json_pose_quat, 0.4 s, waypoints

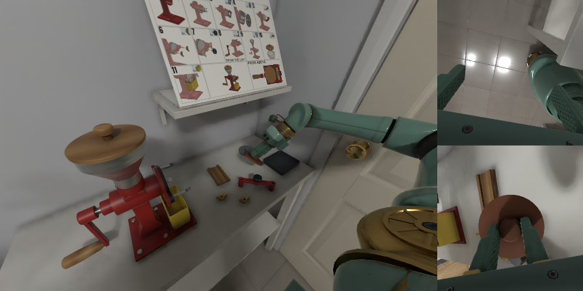R 459 -428 105, 34 53 -77, 0 -82 -57, 28. L 330 464 182, 0 0 -100, 0 -100 0, 110. Base. Head -34 34. Camera 171 -50 456, 68 -47 -57, -57 -83 0
{"right": {"position": [0.459, -0.428, 0.105], "rotation": [0.292, -0.940, 0.052, -0.166], "gripper": 0.028}, "left": {"position": [0.330, 0.464, 0.182], "rotation": [0.001, -1.000, -0.001, 0.002], "gripper": 0.110}, "base": [0.000, 0.000, 0.000], "head": [-0.601, 0.600]}

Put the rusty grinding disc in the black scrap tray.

{"right": {"position": [0.443, -0.543, 0.086], "rotation": [0.070, -0.987, 0.009, -0.143], "gripper": 0.001}, "left": {"position": [0.330, 0.465, 0.182]}}
